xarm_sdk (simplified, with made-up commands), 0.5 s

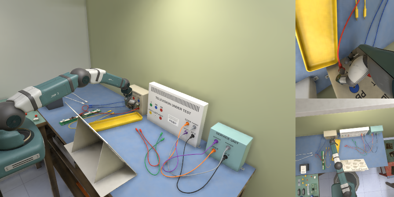R 819 131 53, 61 -46 -64, -7 78 -62, 12, tips 19 27 107, 18 63 108, 7 44 65. Base. Camera 13 -795 720, 63 64 -43, 73 -68 5
arm.set_servo_cartesian([818.6, 131.2, 52.9, -135.8, 26.4, -151.6])
arm.set_gripper_position(104)
arm.move_thumb(19.2, 27.0, 107.0)
arm.move_index(17.8, 63.3, 107.6)
arm.move_middle(6.5, 44.2, 64.9)
base.move(0.0, 0.0, 0.0)

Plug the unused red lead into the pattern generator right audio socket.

arm.set_servo_cartesian([805.2, 141.3, 66.5, -135.7, 26.4, -150.8])
arm.set_gripper_position(107)
arm.move_thumb(18.2, 26.8, 106.4)
arm.move_index(17.3, 66.6, 107.6)
arm.move_middle(6.5, 43.5, 73.2)
base.move(-0.1, 0.0, 0.0)
